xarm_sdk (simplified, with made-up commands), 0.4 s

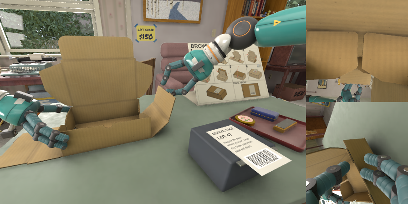R 592 -183 126, 46 61 -65, -39 -52 -76, 17, tips 0 -19 145, 12 18 147, -12 12 145. L 557 117 47, 4 -84 -54, 100 6 -1, 126, tips 0 84 139, 12 -77 143, -12 -81 140. Base. Camera 193 -24 249, 89 -24 -39, -26 -97 0
right.set_servo_cartesian([591.7, -183.1, 125.9, -130.3, 0.0, -36.8])
right.set_gripper_position(115)
right.move_thumb(0.0, -19.0, 145.5)
right.move_index(11.5, 18.4, 146.8)
right.move_middle(-11.5, 11.9, 145.1)
left.set_servo_cartesian([557.4, 117.2, 47.5, -178.6, 57.6, 94.5])
left.set_gripper_position(850)
left.move_thumb(0.0, 83.6, 138.7)
left.move_index(11.5, -77.2, 143.2)
left.move_middle(-11.5, -81.0, 140.0)
base.move(0.0, 0.0, 0.0)

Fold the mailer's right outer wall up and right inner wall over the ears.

right.set_servo_cartesian([589.7, -117.9, 143.0, -137.4, 0.5, -36.7])
right.set_gripper_position(127)
right.move_thumb(0.0, -19.3, 146.0)
right.move_index(11.5, 18.5, 146.6)
right.move_middle(-11.5, 15.6, 146.0)
left.set_servo_cartesian([556.4, 116.4, 43.7, -179.0, 57.5, 93.9])
left.move_thumb(0.0, 61.7, 146.3)
left.move_index(11.5, -39.0, 150.8)
left.move_middle(-11.5, -77.2, 141.8)
base.move(-0.1, 0.0, 0.0)
